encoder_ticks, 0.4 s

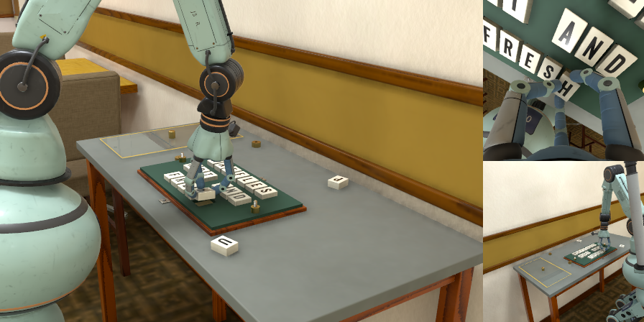R joints 29 21 133 32 29 46, 268 -119 44, -3 22 -98, -26 -94 -20, 26, tips 0 -11 139, 24 6 145, -26 6 145. Torso joints 240. Base. Camera -435 -941 498, 66 67 -34, 71 -71 0
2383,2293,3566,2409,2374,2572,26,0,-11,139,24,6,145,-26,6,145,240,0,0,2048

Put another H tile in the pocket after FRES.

2377,2308,3556,2402,2373,2579,11,0,2,131,-16,-9,117,15,-8,117,240,0,0,2048
